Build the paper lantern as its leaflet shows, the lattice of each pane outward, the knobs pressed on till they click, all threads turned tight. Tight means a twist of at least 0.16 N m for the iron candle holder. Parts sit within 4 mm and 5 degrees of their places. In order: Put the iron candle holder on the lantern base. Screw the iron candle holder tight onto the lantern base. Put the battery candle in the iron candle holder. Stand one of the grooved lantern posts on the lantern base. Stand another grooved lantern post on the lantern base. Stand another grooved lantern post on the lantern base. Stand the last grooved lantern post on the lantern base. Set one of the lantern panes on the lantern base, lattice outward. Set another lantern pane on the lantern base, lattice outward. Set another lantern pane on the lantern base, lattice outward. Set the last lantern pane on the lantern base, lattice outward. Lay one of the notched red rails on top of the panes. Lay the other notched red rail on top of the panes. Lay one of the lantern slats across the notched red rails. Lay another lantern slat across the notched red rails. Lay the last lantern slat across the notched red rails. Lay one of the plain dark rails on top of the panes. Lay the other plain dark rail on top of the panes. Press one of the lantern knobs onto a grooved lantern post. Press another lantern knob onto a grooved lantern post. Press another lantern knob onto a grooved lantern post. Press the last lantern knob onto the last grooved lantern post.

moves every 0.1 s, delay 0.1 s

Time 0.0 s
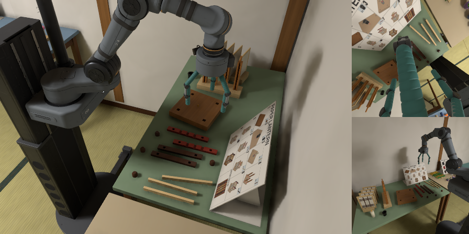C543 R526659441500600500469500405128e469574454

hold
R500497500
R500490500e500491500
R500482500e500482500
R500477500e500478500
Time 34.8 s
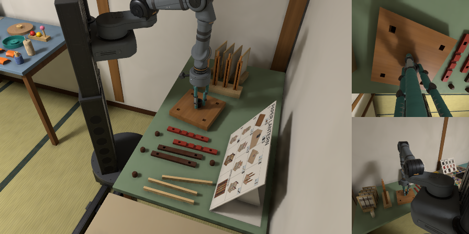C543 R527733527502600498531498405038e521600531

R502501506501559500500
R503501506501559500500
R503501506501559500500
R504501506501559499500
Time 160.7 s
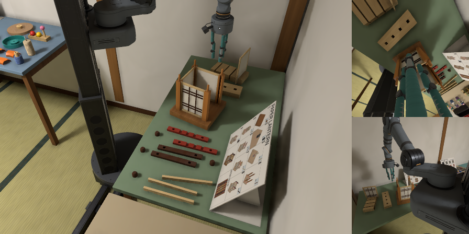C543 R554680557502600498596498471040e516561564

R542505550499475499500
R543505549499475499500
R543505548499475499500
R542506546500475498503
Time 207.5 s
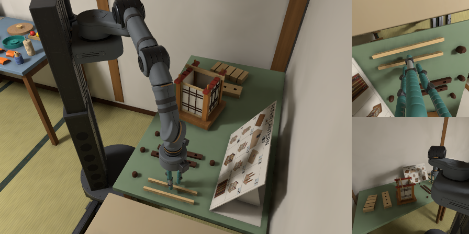C543 R495740411499600500402499480031e480623447

R500507500
R501503500
hold
hold
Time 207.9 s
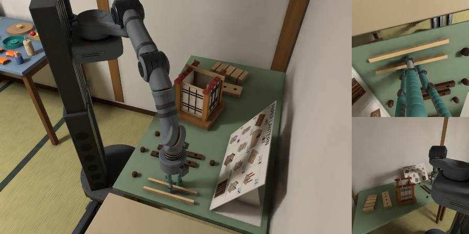C543 R495743410500600500402500480031e480625447

R499500500500500500468
hold
R500500500
hold
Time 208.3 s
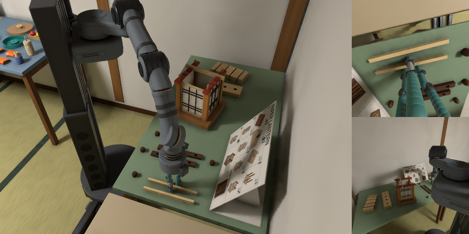C543 R495743410500600500402500480018e480625447

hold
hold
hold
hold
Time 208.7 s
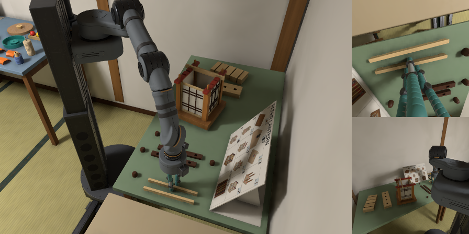C543 R495743410500600500402500480016e480625447

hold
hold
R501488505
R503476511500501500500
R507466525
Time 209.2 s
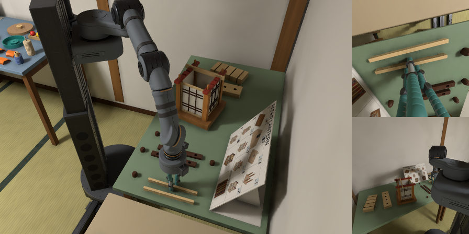C543 R495740411500600499402500481017e480620449

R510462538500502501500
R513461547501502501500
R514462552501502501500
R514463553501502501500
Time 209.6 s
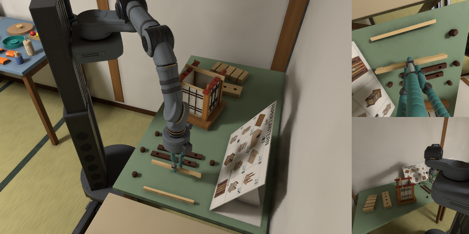C543 R500724428501600499401500483018e485600463

R514463554501502501500
R515464554502503501500
R515464555502503501500e506466546
R514464554501503501500
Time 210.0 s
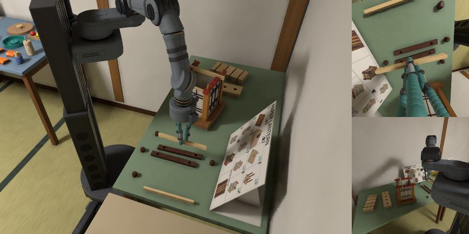C543 R506708450501600499401500487016e488583482

R514464554501503501500
R514463554501503501500
R514463553501503501500
R514463554501504500500
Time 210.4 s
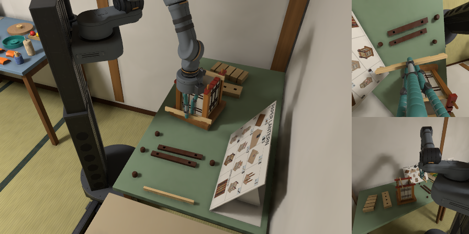C543 R512692473500600499400500491016e488569503

R514464554501504500500
R515467555501504500500
R516472557501504501500
R518482560501504501500
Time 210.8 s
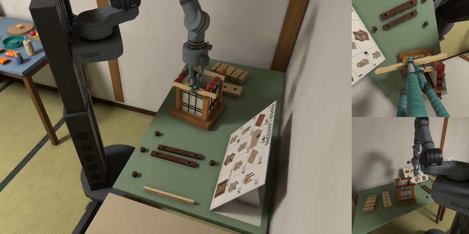C543 R519677496501600499400501497016e486558523

R519492562501504500500
R519505560501503500500
R517515553501502500500
R511524534
